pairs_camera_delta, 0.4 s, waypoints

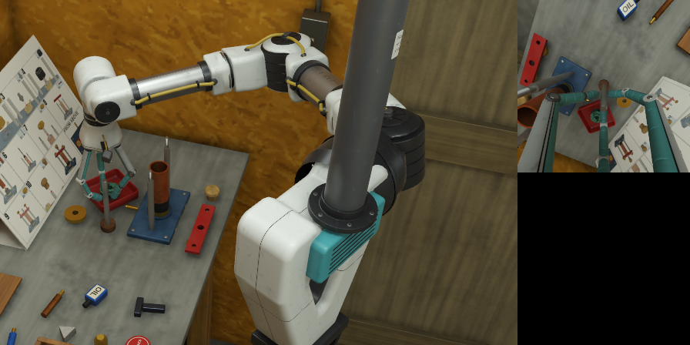R -330 44 1657, -7 75 66, -97 -19 11, 19, tips 0 -17 198, 14 8 198, -13 7 198. Base. Camera 2078, 8 -75 -66

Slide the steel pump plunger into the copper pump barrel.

position x=+0 y=+4 z=+3 rotation rx=+0.0 ry=-0.1 rz=+0.1 grip=+9 thumb thumb_x=+0 thumb_y=-3 thumb_z=+2 index index_x=+4 index_y=+2 index_z=+2 middle middle_x=-5 middle_y=+3 middle_z=+2 | base forward=+0 left=+0 turn_left=+0.0
